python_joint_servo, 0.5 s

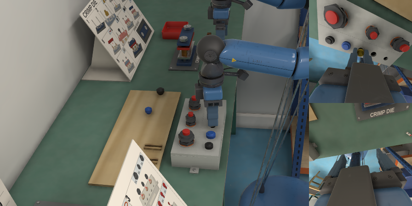R joints -14 -16 130 0 -114 14, 315 -158 130, 0 0 -100, 0 -100 0, 94. L joints 4 -20 122 0 -102 7, 307 232 69, 0 0 -100, 19 -98 0, 21. Torso joints 810. Base. Camera 181 1307 857, 22 -80 -55, -97 -21 -8
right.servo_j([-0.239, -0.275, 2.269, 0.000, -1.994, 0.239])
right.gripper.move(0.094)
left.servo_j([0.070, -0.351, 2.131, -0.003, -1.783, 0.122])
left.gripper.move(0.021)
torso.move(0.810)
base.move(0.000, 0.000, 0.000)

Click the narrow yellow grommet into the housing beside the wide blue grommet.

left.servo_j([0.070, -0.354, 2.100, -0.003, -1.749, 0.122])
left.gripper.move(0.000)
